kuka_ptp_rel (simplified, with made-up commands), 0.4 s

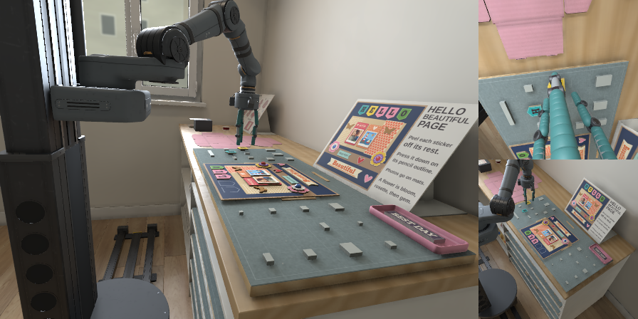R joints 22 -65 53 81 -14 54 -98, 527 246 60, 0 0 -100, 80 60 0, 62. Torso joints 751. Base. Camera 220 -791 251, 26 93 -25, 97 -25 7

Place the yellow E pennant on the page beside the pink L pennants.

PTP_REL {A1 0.86, A2 -1.01, A3 1.35, A4 0.62, A5 1.11, A6 -2.88, A7 1.13}
GRIP(50.8)
